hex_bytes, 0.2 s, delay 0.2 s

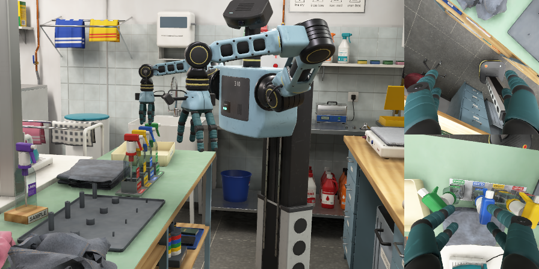R -243 325 2323, 0 100 0, -4 0 -100, 54, tips 18 -36 131, 19 34 131, -19 37 131, -19 -33 131. L -10 236 1311, 0 100 0, -43 0 90, 112, tips 19 66 131, 19 -66 131, -19 -66 131, -19 66 131. Base. Camera 599, 0 16 99, 100 -2 0

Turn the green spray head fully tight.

8757277F080A8016106CC8008008008007F38028008008008008008007FE8067FD800800800000800800800800800800800800800800800800800800800
